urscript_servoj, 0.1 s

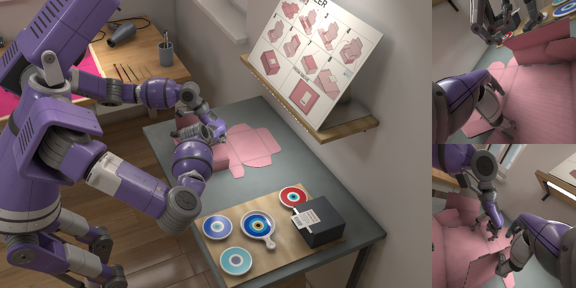R joints 76 42 -71 110 32 -47 39, 529 -36 907, 21 15 -96, 78 56 26, 26, tips 15 18 109, 16 75 110, 6 44 73, -10 40 64. L joints 65 22 -44 76 54 -60 -22, 575 58 817, 1 0 -100, -62 79 -1, 42, tips 14 -4 124, 15 -78 125, 6 -43 74, -10 -40 65. Torso joints 451. Base. Camera 45 -1029 1891, 33 67 -66, 90 -45 0
servoj([1.3300, 0.7368, -1.2431, 1.9223, 0.5672, -0.8177, 0.6734]) # right
rq_move(186) # right
set_thumb([0.015, 0.018, 0.109]) # right
set_index([0.016, 0.075, 0.110]) # right
set_middle([0.006, 0.044, 0.073]) # right
set_ring([-0.010, 0.040, 0.064]) # right
servoj([1.1293, 0.3805, -0.7733, 1.3233, 0.9499, -1.0509, -0.3890]) # left
rq_move(143) # left
set_thumb([0.014, -0.004, 0.124]) # left
set_index([0.015, -0.078, 0.125]) # left
set_middle([0.006, -0.043, 0.074]) # left
set_ring([-0.010, -0.040, 0.065]) # left
set_torso([0.451])
set_base([0.000, 0.000, 0.0000])

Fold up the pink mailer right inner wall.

servoj([1.1815, 0.6522, -1.1685, 1.9394, 0.2313, -0.8573, 0.8687]) # right
rq_move(202) # right
set_thumb([0.015, 0.022, 0.109]) # right
set_index([0.016, 0.071, 0.109]) # right
set_middle([0.006, 0.044, 0.070]) # right
set_ring([-0.010, 0.040, 0.061]) # right
servoj([1.1163, 0.3735, -0.7777, 1.2955, 0.9553, -1.0290, -0.4121]) # left
rq_move(140) # left
set_thumb([0.015, -0.006, 0.125]) # left
set_index([0.015, -0.087, 0.126]) # left
set_base([0.000, 0.000, -0.0004])
